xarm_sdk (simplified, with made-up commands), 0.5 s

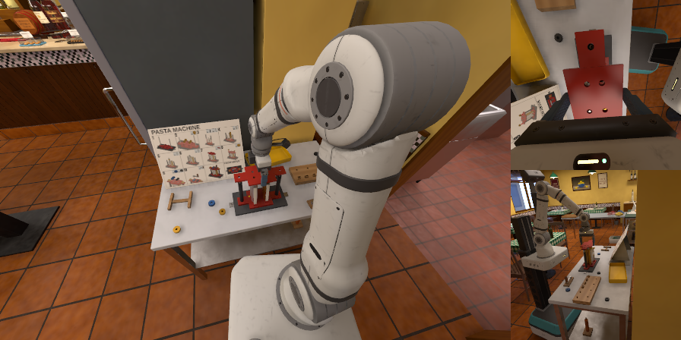R 447 108 200, 0 0 -100, -98 -18 0, 95. Base. Camera 2 147 721, 66 -3 -75, -4 -100 0
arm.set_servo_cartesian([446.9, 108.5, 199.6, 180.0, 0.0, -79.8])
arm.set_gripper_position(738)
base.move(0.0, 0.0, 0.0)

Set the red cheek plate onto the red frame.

arm.set_servo_cartesian([446.5, 108.1, 188.7, 180.0, 0.0, -79.8])
arm.set_gripper_position(663)
base.move(-0.1, 0.0, 0.0)
